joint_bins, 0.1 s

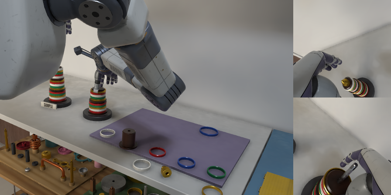R joints 43 21 -54 89 18 -65 58, 639 -47 118, 11 21 -97, 99 -2 10, 86, tips 15 9 110, 21 90 125, 4 131 118, -15 128 112, -33 115 94. L joints 83 31 -72 94 53 -86 58, 640 109 338, 0 0 -100, -100 0 0, 96, tips 15 12 123, 21 -106 124, 4 -106 125, -13 -107 122, -28 -104 102. Torso joints 802. Base. Camera -427 -375 468, 94 11 -32, 14 -99 7

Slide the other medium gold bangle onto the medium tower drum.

129 133 127 130 132 130 129 229 128 128 128 128 128 128 128 128 128 128 128 128 128 128 128 128 128 128 128 128 128 128 255 128 128 128 128 128 128 128 128 128 128 128 128 128 128 128 128 128 128 128
